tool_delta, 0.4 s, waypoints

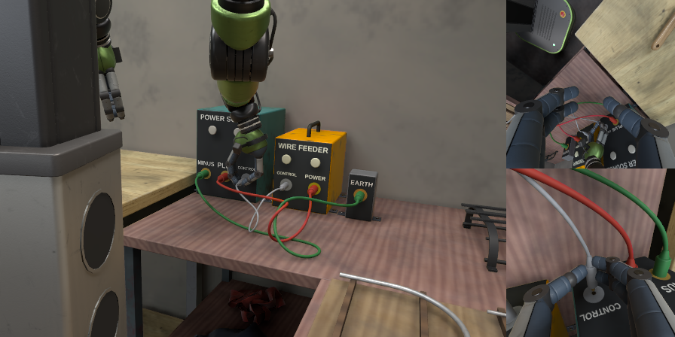R -22 289 1070, -21 96 19, -90 -26 35, 6, tips 0 -12 144, 12 10 146, -12 12 146. L -304 95 895, 19 98 8, -34 -1 94, 33, tips 0 26 145, 12 -24 147, -12 -24 147. Base. Camera 1219, 1 23 97, 100 -4 0

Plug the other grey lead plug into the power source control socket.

R490500501500500500494t500529484i500476487m500474486 L500500500500500500501t500500499i500499500m500499500 B500500500
